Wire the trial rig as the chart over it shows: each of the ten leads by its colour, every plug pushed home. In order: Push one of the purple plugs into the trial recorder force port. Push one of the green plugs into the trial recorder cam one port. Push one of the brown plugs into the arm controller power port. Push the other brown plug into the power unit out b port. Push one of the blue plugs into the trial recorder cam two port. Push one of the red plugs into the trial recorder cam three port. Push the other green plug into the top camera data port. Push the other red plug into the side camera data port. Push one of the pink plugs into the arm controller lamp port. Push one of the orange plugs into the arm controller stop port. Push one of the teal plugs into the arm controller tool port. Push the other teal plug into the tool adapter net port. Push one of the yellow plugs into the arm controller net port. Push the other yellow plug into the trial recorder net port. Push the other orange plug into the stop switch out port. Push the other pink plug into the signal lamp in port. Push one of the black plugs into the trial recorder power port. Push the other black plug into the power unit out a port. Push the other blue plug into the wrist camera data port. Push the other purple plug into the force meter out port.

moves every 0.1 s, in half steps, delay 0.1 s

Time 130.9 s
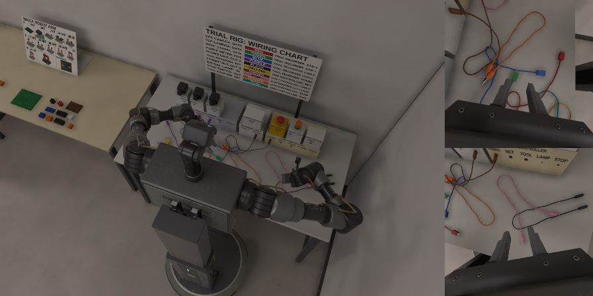C561 R580916430498593538600500507036e620849357 L481939485543587478455500411033e394863487

L497500501
hold
hold
L503506499500502500500
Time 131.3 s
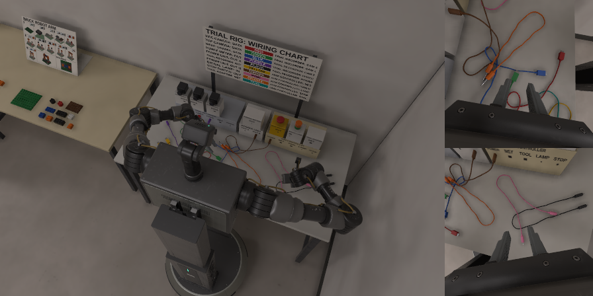C561 R580916430498593538600500507036e620849357 L481939485543587478455500411033e393863487

L521544495500508500500
L536580492499514497500
L535574494499518497500
L523544499501518498500
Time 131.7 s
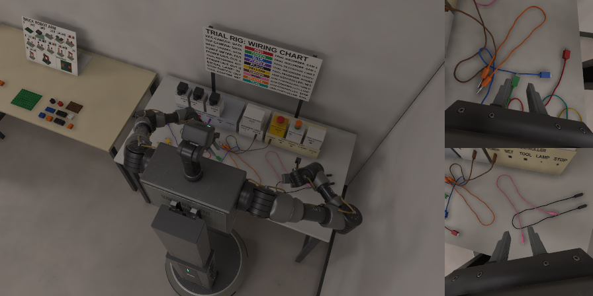C561 R580916430498593538600500507036e620849357 L486951484542587473447499415033e403868485

L513518500
L503506499500504500500
hold
hold
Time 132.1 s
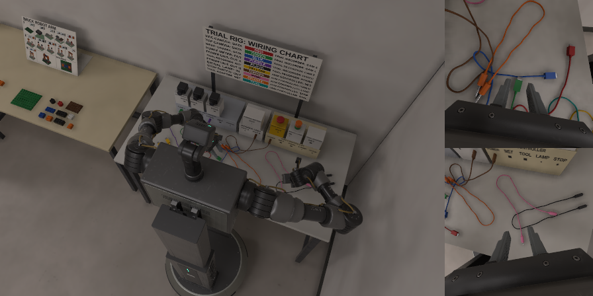C561 R580916430498593538600500507036e620849357 L488953484541587471443500418033e406868485

hold
L503500499
R501500498
L500500500
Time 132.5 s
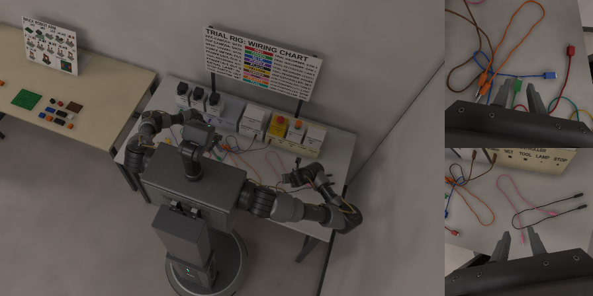C561 R580916431498593538600500507036e620849357 L488953484541587471443500418033e406868485

hold
hold
hold
R499500502 L484502509500504500494
L469502519500506500500
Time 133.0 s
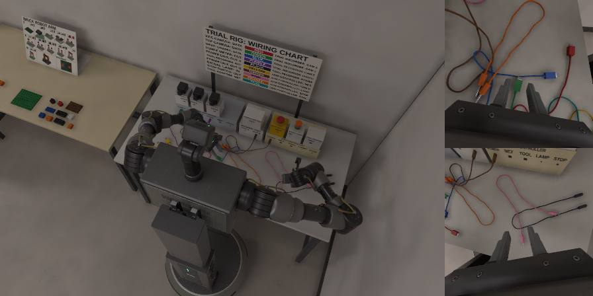C561 R580916430498593538600500507036e620849357 L488953484541587471443500418033e407868485

L461504526500506500500
L464506524500506500500
L491522504
L520538484
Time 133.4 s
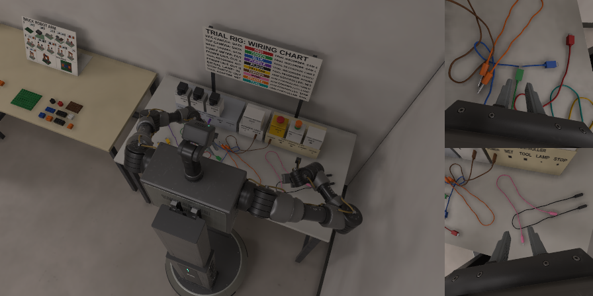C561 R580916431498593538600500507036e620849357 L481954489540586469439500421027e405867486

L536544472
L530536478
L520524484
L509514491
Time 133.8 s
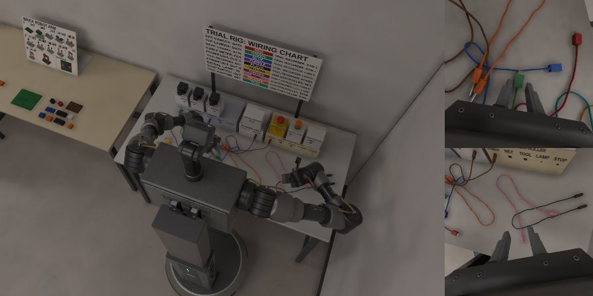C561 R580916430498593538600500507036e620849357 L487962484539587469439500421027e411871483

L504506497
hold
hold
L501500498500500500473
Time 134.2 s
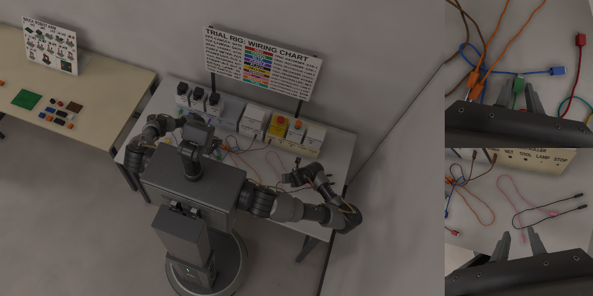C561 R580916431498593538600500507036e620849357 L488964484540587469439500421027e412872483

R501500498
L500500500
hold
hold
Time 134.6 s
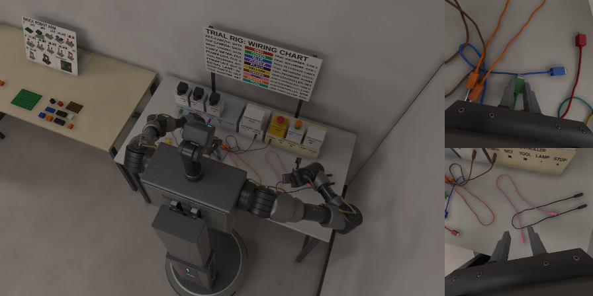C561 R580916430498593538600500507036e620849357 L488964483540587469439500421017e412872483

hold
L496498503
L481488515
L461478529
L450472537
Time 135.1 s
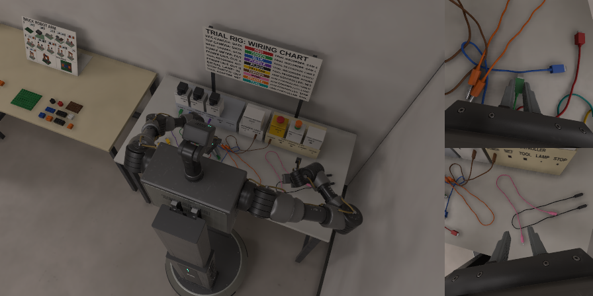C561 R580916430498593538600500507036e620849357 L484961486540587469439500421017e409870484

L453470536
L466460529500494500500
R500500500 L481450522500486500500
L488440523500476500500
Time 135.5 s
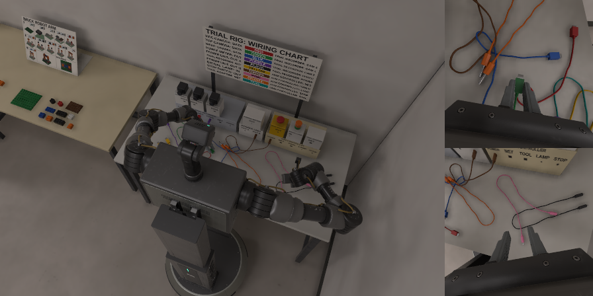C561 R580916430498593538600500507036e620849357 L477953493541587471443500418017e400866486

L488438526500470500500
L490458518500476500500
hold
L500498500
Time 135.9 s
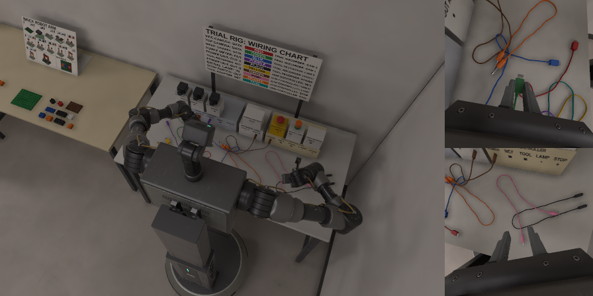C561 R580916430498593538600500507036e620849357 L475945496545587478456500410017e393863487

hold
hold
hold
L491478513500484500500e478488502
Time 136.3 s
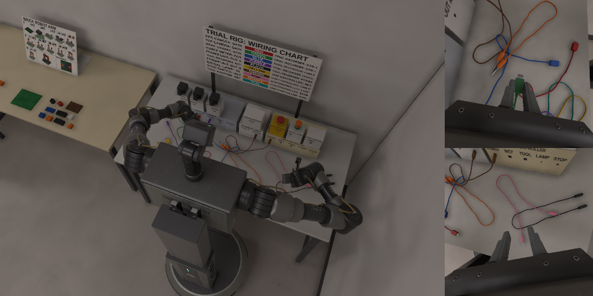C561 R580916430498593538600500507036e620849357 L475945496545587478456500410017e392863487

L483460527500468500500
L477456533500462500500
L478468531498462499500
L479476534501462498500
